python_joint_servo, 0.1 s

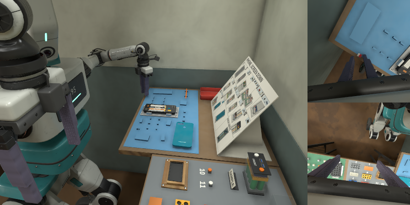R joints 10 134 22 108 -37 101 -152, 292 -330 285, 0 0 -100, 0 100 0, 128. L joints 127 104 -114 116 -93 104 53, 296 500 21, 0 0 -100, 64 -77 0, 30. Torso joints 247. Base. Camera 522 -582 568, -14 86 -49, 99 14 -3
right.servo_j([0.175, 2.341, 0.380, 1.884, -0.647, 1.763, -2.645])
right.gripper.move(0.128)
left.servo_j([2.211, 1.820, -1.995, 2.018, -1.617, 1.816, 0.918])
left.gripper.move(0.030)
torso.move(0.247)
base.move(0.000, 0.000, 0.000)

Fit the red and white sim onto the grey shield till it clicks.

left.servo_j([2.177, 1.823, -1.965, 2.026, -1.612, 1.810, 0.606])
